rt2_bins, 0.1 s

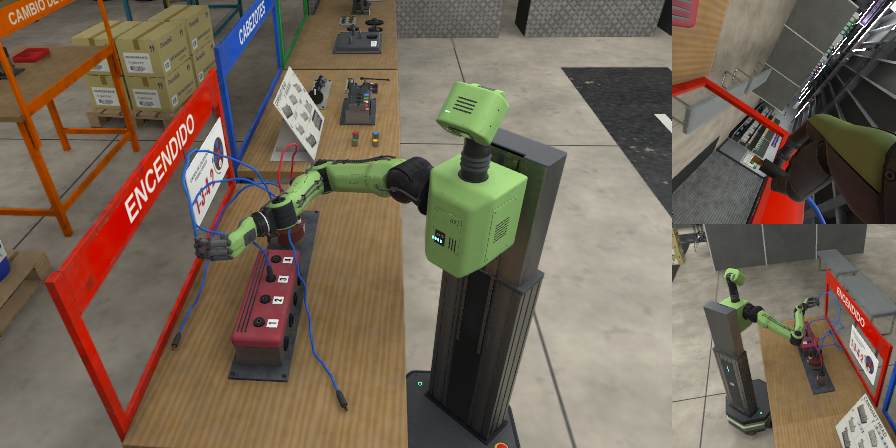R 564 -408 349, 75 -66 -3, 66 75 1, 9, tips 16 33 125, 24 58 126, 3 57 125, -13 51 122. Base. Camera 969 584 1149, -52 -62 -59, -75 66 -3

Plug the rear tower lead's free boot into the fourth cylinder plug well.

0 128 128 128 128 128 128 255 128 128 128 128 128 128 128 128 128 128 128 128 128 128 128
